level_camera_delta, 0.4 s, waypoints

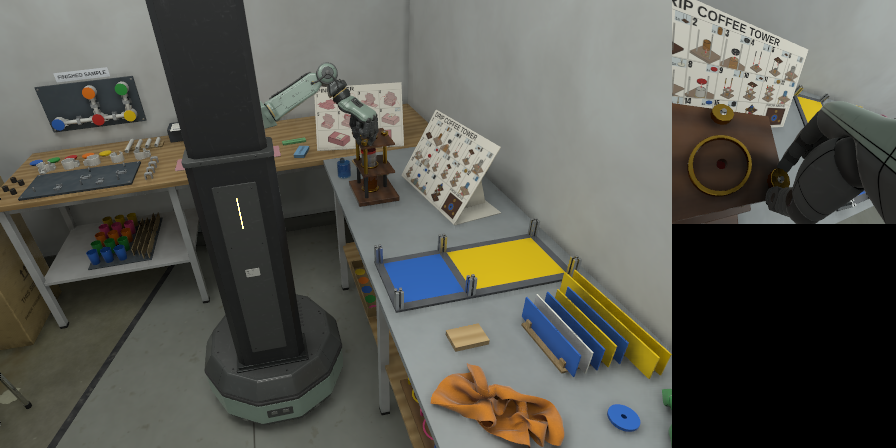R 58 628 1509, 0 100 0, 89 0 -45, 10, tips 20 36 148, 21 76 150, 8 54 76, -13 52 68. Base. Camera 885, -4 54 84, 100 7 0

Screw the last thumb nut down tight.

R500499500500505500490t500504499i500496499m500500500r500500500 B500500500
